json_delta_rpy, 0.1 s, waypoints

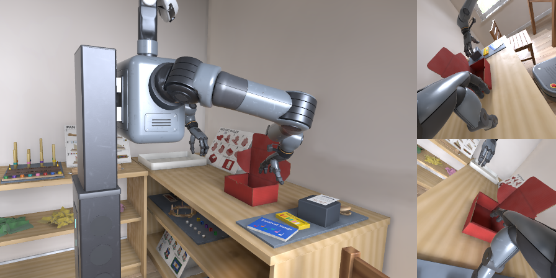R 577 -39 901, 0 1 -100, 27 96 0, 96, tips 17 -37 106, 32 130 106, 6 131 107, -20 130 104. L 462 414 946, -1 1 -100, -34 94 1, 50, tips 17 -14 123, 27 -80 124, 6 -80 125, -13 -40 67. Base. Camera -237 -895 1216, 50 86 -13, 87 -50 3

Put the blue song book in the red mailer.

{"right": {"position": {"x": -12.0, "y": -14.3, "z": -3.5}, "rotation": {"roll": -0.4, "pitch": -0.3, "yaw": -5.2}, "thumb": {"thumb_x": 0.0, "thumb_y": 3.8, "thumb_z": 2.9}, "index": {"index_x": -0.5, "index_y": -3.1, "index_z": 3.0}, "middle": {"middle_x": 0.0, "middle_y": -3.1, "middle_z": 2.5}, "ring": {"ring_x": 0.0, "ring_y": -2.6, "ring_z": 2.6}}, "left": {"position": {"x": 0.5, "y": -0.2, "z": -0.1}, "grip": 0.51, "thumb": {"thumb_x": 0.1, "thumb_y": -0.1, "thumb_z": 0.0}, "index": {"index_x": -0.3, "index_y": -0.2, "index_z": 0.0}, "middle": {"middle_x": 0.0, "middle_y": 0.8, "middle_z": 0.0}, "ring": {"ring_x": -0.1, "ring_y": 0.3, "ring_z": 0.3}}, "base": {"forward": 0.0, "left": 0.0, "turn_left": -0.1}}
